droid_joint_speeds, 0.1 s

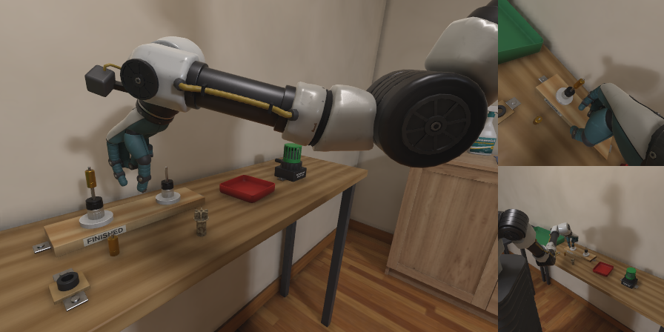R joints 28 9 74 -7 -68 24, 588 -341 907, 0 0 -100, 90 -43 0, 20, tips 15 22 124, 15 72 125, 7 43 74, -10 40 66, -21 39 60. Torso joints 438. Base. Camera 358 55 1068, 5 -96 -28, -100 -6 4

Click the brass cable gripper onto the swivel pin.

[-0.04, -0.18, -0.08, 0.21, 0.22, -0.65, 0.79, 0.000, 0.000, 0.000, 0.000, 0.000, 0.000, 0.000, 0.000, 0.000, 0.000, 0.000, 0.000, 0.000, 0.000, 0.000, 0.000, 0.000, 0.000, 0.00]
